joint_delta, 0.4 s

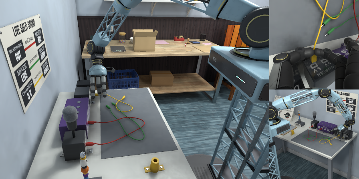R joints 34 68 7 77 18 58 -139, 709 -247 37, -11 50 -86, -8 86 51, 0, tips 0 -12 158, 30 94 177, 0 8 161, -30 93 177. Torso joints 622. Base. Camera 544 669 572, -4 -88 -48, -100 2 3

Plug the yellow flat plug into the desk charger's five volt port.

R472517483448464559510500t500509494i500500500m500484489r500501499 B500500500
